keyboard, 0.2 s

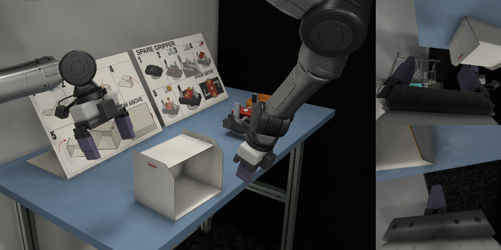R 141 513 924, -26 94 21, 61 -1 79, 0. L -168 382 828, 33 93 -14, 60 -9 80, 94. Base. Camera 584, 0 38 93, 100 0 0

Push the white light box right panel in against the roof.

R> d25 r33 s2 i1 l1 z40
